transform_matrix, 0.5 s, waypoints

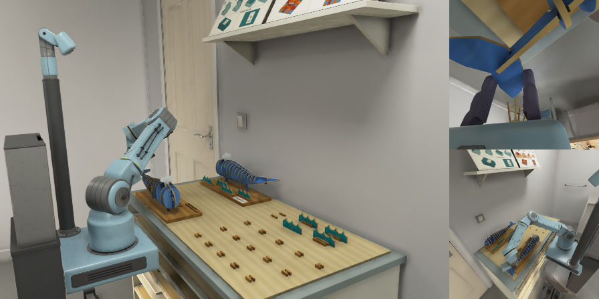R 300 537 925, 0 0 -100, -48 -88 0, 40. Base. Camera -175 -1197 1362, 48 85 -19, 87 -50 -2
matrix: 0.878 -0.478 0.002 0.300 -0.478 -0.878 0.002 0.537 0.000 -0.003 -1.000 0.925; gripper: 0.040
base: 0.000 0.000 0.000

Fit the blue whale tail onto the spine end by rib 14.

matrix: 0.877 -0.481 0.001 0.300 -0.481 -0.877 -0.006 0.523 0.004 0.005 -1.000 0.925; gripper: 0.032
